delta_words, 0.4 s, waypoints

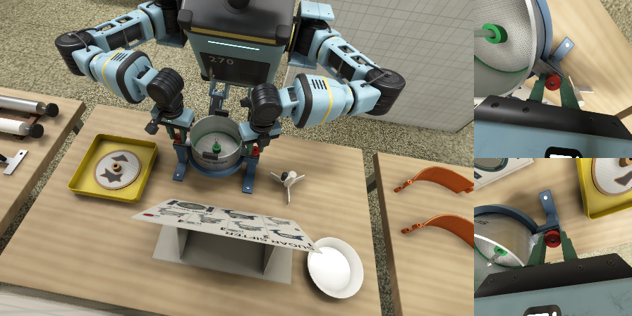R -150 648 467, 0 100 0, -96 0 26, 28. L 96 648 427, -1 100 0, 96 1 29, 28. Base. Camera 803, 5 85 52, 100 -6 0

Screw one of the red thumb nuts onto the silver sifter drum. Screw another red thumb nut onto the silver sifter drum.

R down 2 cw 53 close 8 L right 2 down 1 tipnear 1 cw 53 close 8 B500500500
